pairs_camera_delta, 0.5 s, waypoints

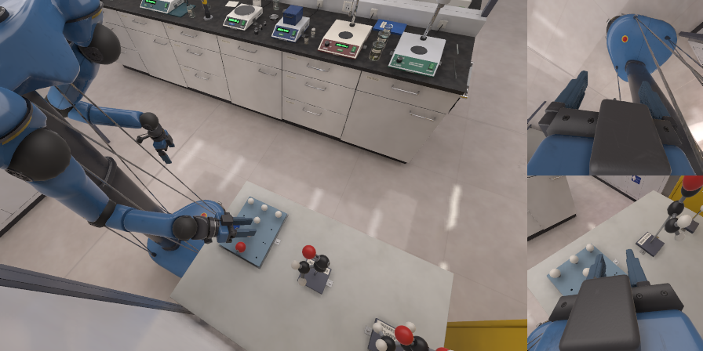R -47 182 857, 90 8 44, 30 62 -72, 39. L -474 -113 1220, 7 53 84, 5 84 -54, 94. Base. Camera 1002, -6 -53 -84

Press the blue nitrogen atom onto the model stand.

R: position x=-107 y=+23 z=+127 rotation rx=+14.7 ry=-0.6 rz=+8.5 grip=+14 | L: position x=+0 y=+0 z=+0 rotation rx=+0.0 ry=+0.0 rz=+0.0 | base forward=+0 left=+0 turn_left=+0.0
